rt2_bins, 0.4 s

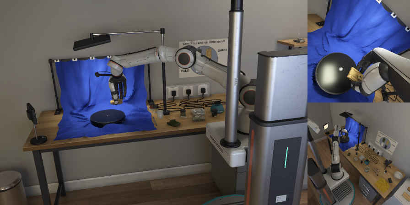R 600 627 154, 0 -1 -100, 100 2 0, 40, tips 22 35 176, 30 96 178, 6 96 177, -18 93 172, -39 93 155. Base. Camera -1131 662 757, 93 -15 -35, -17 -98 -4

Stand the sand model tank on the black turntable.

0 127 127 129 128 128 128 208 128 128 128 128 128 128 128 128 128 128 128 128 128 128 128 133 138 128
